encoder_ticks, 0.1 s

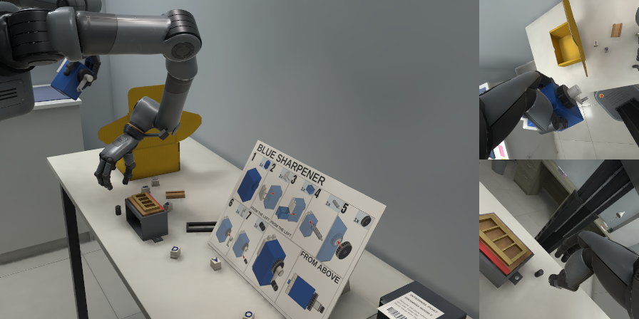R joints 80 58 -123 98 -46 60 38, 331 -158 101, -5 8 -100, -96 27 7, 38, tips 16 20 123, 26 74 124, 6 74 124, -13 40 67. L joints 91 58 -77 121 100 -96 76, 430 80 354, -62 21 -76, -78 -5 62, 51, tips 11 -15 123, 27 -81 125, 6 -84 125, -16 -86 121. Torso joints 773. Base. Camera -532 -1047 661, 81 46 -37, 50 -86 3
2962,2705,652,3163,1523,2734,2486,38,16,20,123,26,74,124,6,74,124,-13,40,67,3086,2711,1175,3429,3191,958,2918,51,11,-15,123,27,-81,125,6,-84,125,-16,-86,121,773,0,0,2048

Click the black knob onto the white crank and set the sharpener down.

2960,2641,636,3147,1482,2691,2539,37,16,20,123,26,75,124,6,74,124,-13,40,66,3087,2710,1176,3430,3192,956,2920,36,22,-69,99,24,-46,115,6,-62,120,-15,-76,120,773,0,0,2048
